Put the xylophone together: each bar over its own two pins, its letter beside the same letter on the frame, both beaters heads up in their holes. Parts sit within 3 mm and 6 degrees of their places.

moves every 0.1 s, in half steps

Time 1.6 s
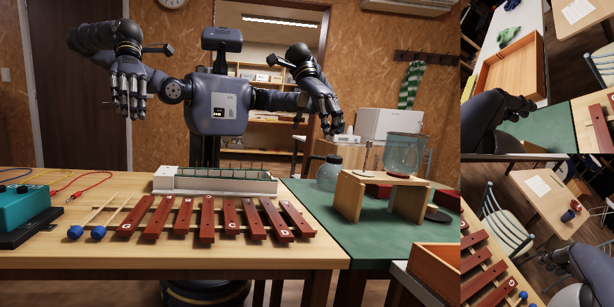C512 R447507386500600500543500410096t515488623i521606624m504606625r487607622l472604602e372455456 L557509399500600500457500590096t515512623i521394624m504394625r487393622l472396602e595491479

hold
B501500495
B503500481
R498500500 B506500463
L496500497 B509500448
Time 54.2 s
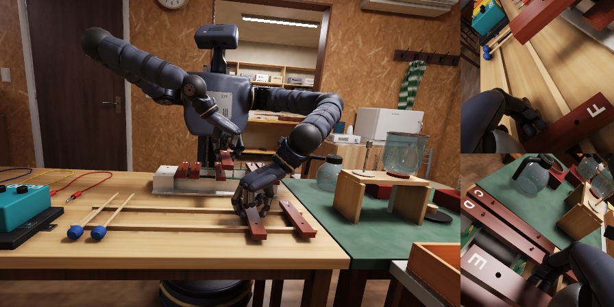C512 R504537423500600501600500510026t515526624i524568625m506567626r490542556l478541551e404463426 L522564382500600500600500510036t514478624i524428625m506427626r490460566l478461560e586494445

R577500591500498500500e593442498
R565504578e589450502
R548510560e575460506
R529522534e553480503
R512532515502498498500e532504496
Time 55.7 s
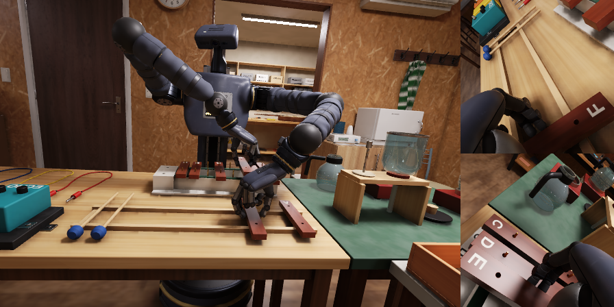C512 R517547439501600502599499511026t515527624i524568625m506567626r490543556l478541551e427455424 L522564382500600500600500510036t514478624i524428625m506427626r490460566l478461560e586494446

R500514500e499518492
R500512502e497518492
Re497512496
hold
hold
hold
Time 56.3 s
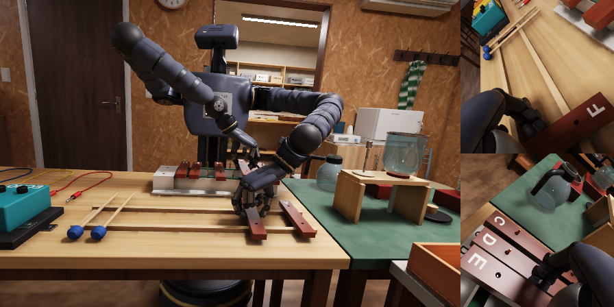C512 R517549439501600502599499511026t515527624i524568625m506567626r490543556l478541551e427459423 L522564382500600500600500510036t514478624i524428625m506427626r490460566l478461560e586494446

R500502500t501508499i499496499m500496499 Lt501495500i500505500m500506500
Rt499500500i500499500m500499500
Rt500499500i500502500m500502500 L500502500t500495500i500505500m500506500
R500498500t500498500i500503500m500503500 Lt500500499i500506500m500501500
R500486500t500497500i500504500m500504500 Lt500494499i500503500m500503499
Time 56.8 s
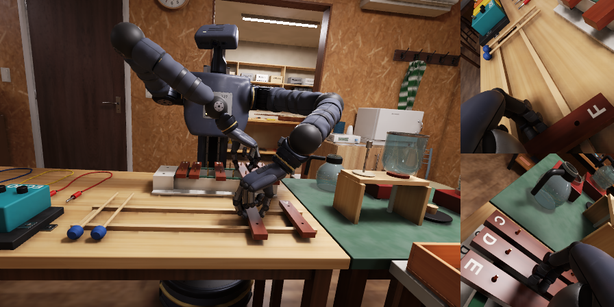C512 R518549439501600502599499511031t515524625i524570625m506570626r490543556l478541551e427459423 L522564382500600500600500510029t515476624i524433626m506432626r490460566l478461560e586494445

R498470498m500504500r500500501l500500501 Lt501488497i499505499m500505498r500500497l501499498
R491454493i500502500r500500503l500499503 Lt502482496i499506498m500508497
R479446481r500499503 Ll501499497
R454456456r500498507l501498506 L498488500t502483496i499508498m499508497r500500497l501500497
R429470433498502500500r500499504l500499504 L498470500
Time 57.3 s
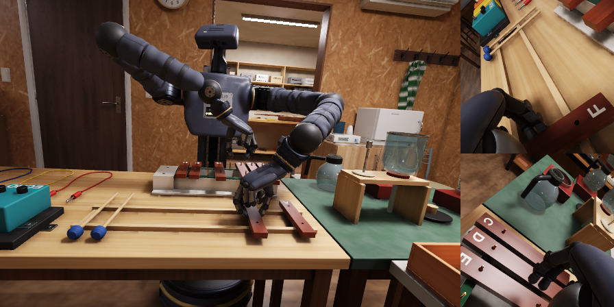C512 R510538432501600501599499511036t515522625i524572626m506573626r490541562l478540556e415459425 L522562382500600500600500510026t515474624i524433626m506433625r490460562l479460556e586494446

R412478417r500500504l500500503e397538518 L498438500r500500497l500500498e506460503
R407478411r500500502l500500502e404540523 L499410506r500500497l500500498e511444507
R405478410500500502500r500500502e415538525 L496398527e522440517
R405478410r500500502e431532527 L487406550r500499497l500499498e532442526
R407478411498500502500r500500502l501500501e445526526 L479438582e539452535
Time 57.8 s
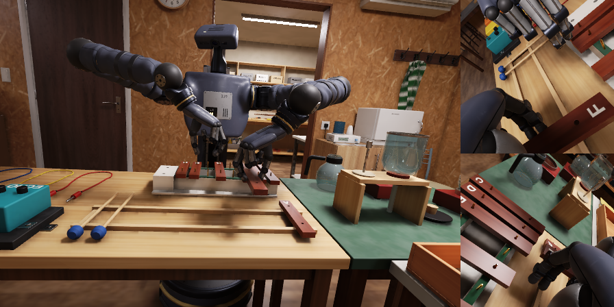C512 R485532408501600501599499510037t515521625i524572626m506573626r490541565l478539559e390469431 L519540390500600499600500510026t515474624i523433626m506433625r490460558l478460553e591480449

R414480419r500499501e460520521 L474470606e546462542
R435484438e476512513 L470490621t501484496r500499499l500499498e542468543
R458490459e489506508 L468498625502498502500e533472538
R481494480 L468500625e525468535
R495498495 L470500621502500500500r500499499
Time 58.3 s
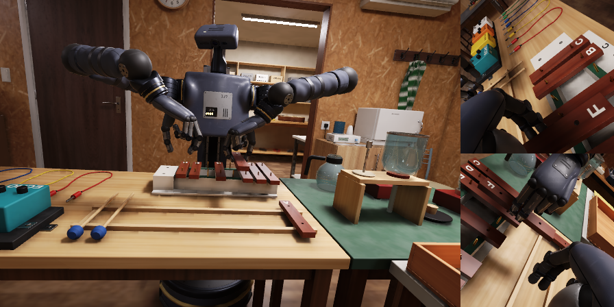C512 R472528396501600500599499510037t515521625i524572626m506573626r490540566l479539559e383473434 L511537423500600500599500511026t515474624i523433626m506433625r490458557l478458551e601470461

L472502607
L477510584
L486524548e498490500
L495534521e495504493
L499524506e495506493
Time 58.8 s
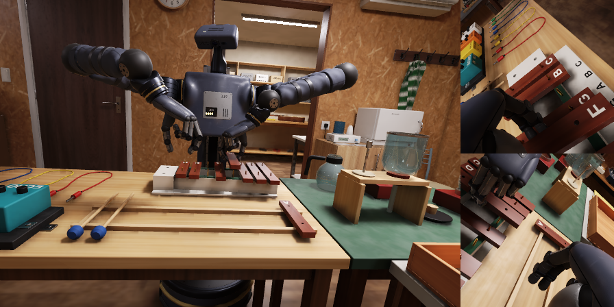C512 R472528396500600500599500510037t515521625i524572626m506573626r490540566l479539559e383472434 L507543438500600500599500511026t515474624i523433626m506433625r490458556l478458551e602466463

L500508502502500500500
hold
hold
R510502499 L500504498
R526504497 L500508498
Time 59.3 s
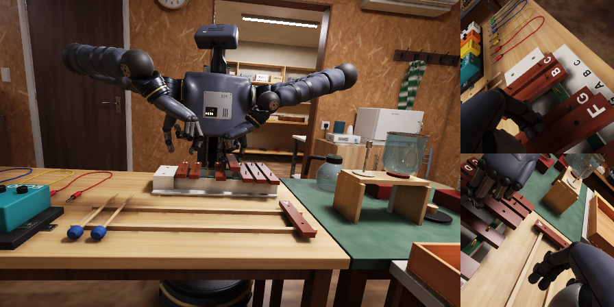C512 R473529395500600500599500510037t515521625i524572626m506573626r490540566l479539559e384472434 L507544438500600501599499511026t515474624i523433626m506433625r490458556l478458551e601467462

R557508490 L500512498
R591512488 L500514500
R617516484e597494453 L502516500
R629518483e613496455 L502516500
R631516483498500500500e622506460 L502514500
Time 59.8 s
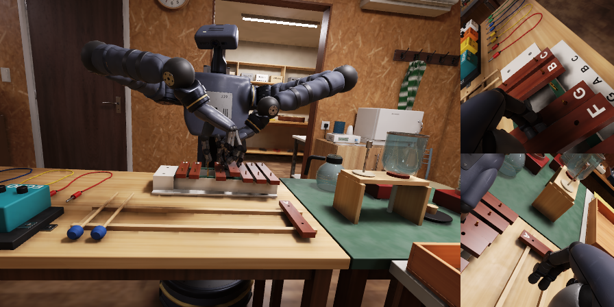C512 R501533391500600501599500510037t515521625i524572626m506573626r490540566l479539559e405472423 L507548438500600501599500511026t515474624i523433626m506433625r490458556l478458551e601469461

R631518483e625512469 L500512500
R631518483e628520479
R631518483e632524490
R629520481e637530502
R623526482498498500500e635548516
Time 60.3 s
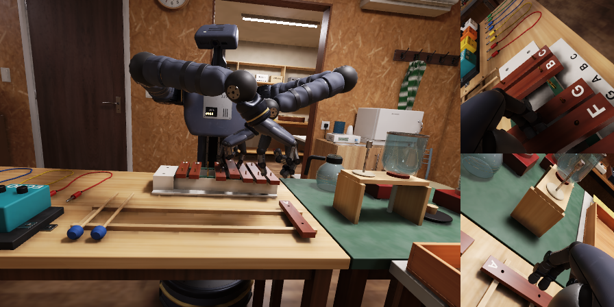C512 R537538386499600500599501511037t515521625i524572626m506573626r490540566l479539559e441478419 L507549438500600501599499511026t515474624i523433626m506433625r490458556l478458551e600469460

R599550487e616576521
R567574491e588586525
R533578494e549576522 L498500500
R510564497e518552514
R499536496e505522505
